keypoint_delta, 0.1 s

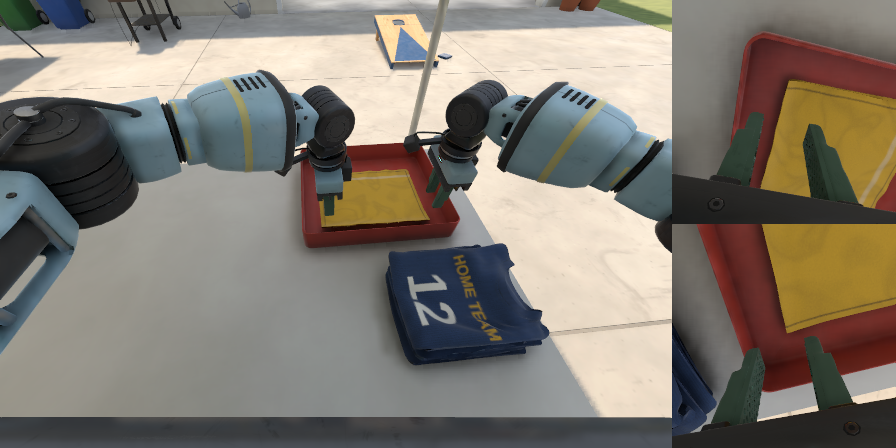R 221 417 434, -1 100 9, -10 -9 99, 34. L -17 417 410, 0 100 9, -10 -9 99, 34. Base. Head 0 50. Camera 530, 0 77 64, 100 0 0

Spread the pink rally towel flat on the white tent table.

R513476486499500505499498504 L490475484499499504499501504 B500500500
